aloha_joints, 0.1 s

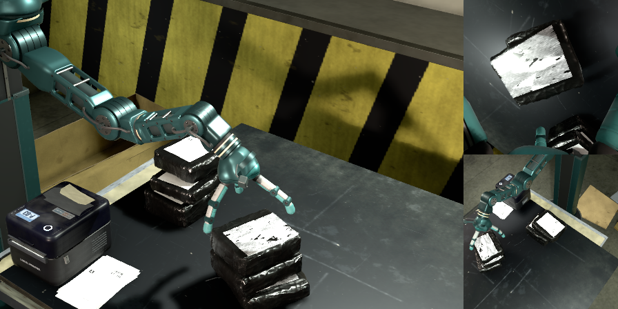R joints -1 66 49 9 -61 166, 782 32 1030, 25 1 -97, -94 -23 -25, 148, tips 0 -108 135, 92 53 139, -94 54 138. Torso joints 630. Camera 1447 -1010 1909, -49 71 -51, 81 58 4
[-0.022, 1.147, 0.864, 0.159, -1.072, 2.906, 1.00, 0.000, -0.108, 0.135, 0.092, 0.053, 0.139, -0.094, 0.054, 0.138, 0.630]

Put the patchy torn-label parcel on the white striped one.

[-0.012, 1.167, 0.959, 0.194, -1.200, 2.882, 1.00, 0.000, -0.108, 0.135, 0.094, 0.054, 0.137, -0.094, 0.055, 0.137, 0.630]
